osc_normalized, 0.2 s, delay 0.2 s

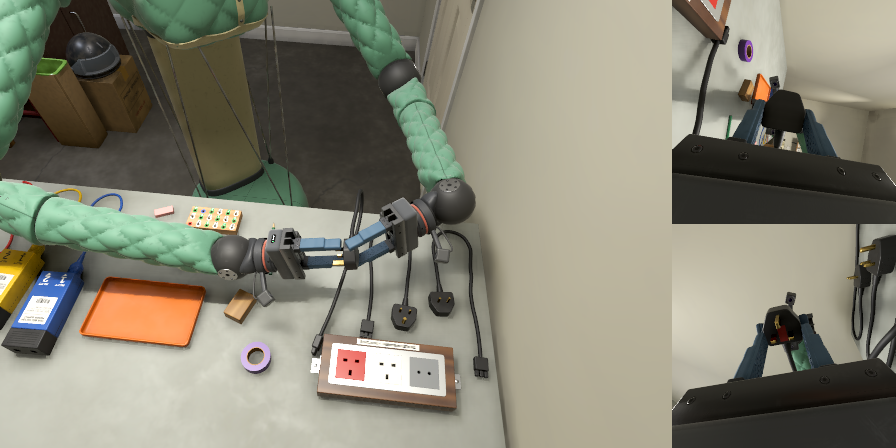R 833 -95 158, 60 78 21, 13 17 -98, 46. L 855 -70 166, -11 -98 -18, -12 -16 98, 49. Camera 1160 -330 802, -48 34 -81, 55 83 2

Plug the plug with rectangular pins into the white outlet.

[-0.119, -0.155, 0.039, 0.000, 0.000, 0.000, 0.17, 0.056, -0.015, 0.000, 0.097, -0.080, -0.001, 0.29]
